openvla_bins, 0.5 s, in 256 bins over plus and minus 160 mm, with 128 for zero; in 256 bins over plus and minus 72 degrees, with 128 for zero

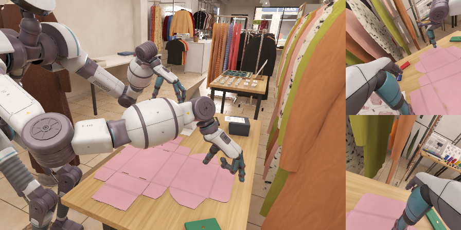R 186 199 796, -4 85 52, 82 33 -48, 85, tips 21 -14 152, 21 129 153, 8 55 93. L -27 -80 1080, -4 92 38, -97 -12 20, 119, tips 21 14 152, 30 -130 154, 6 -130 154. Base. Camera 581, 4 -92 -38

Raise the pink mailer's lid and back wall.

154 153 156 128 128 128 153 128 135 130 128 115 130 128 128 128 128 128 128 128 128 128 234 128 121 129 128 135 129 128 135 128 128 128 128
